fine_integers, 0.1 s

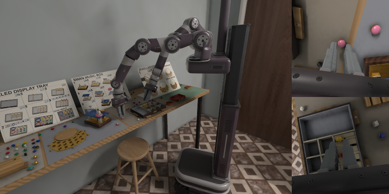R 425 193 72, 27 49 -83, 86 -51 -3, 15. L 524 389 35, -1 -1 -100, 46 89 -2, 18. Base. Camera -18 1133 497, 40 -84 -36, -91 -40 -7
42482,19344,7206,-23874,-13445,-7101,1510,52392,38900,3540,-7511,-30471,232,1810,0,0,0

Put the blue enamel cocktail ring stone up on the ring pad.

41259,15513,9009,-25588,-10713,-5910,1510,52383,38879,3562,-7512,-30474,206,1810,-1,1,0
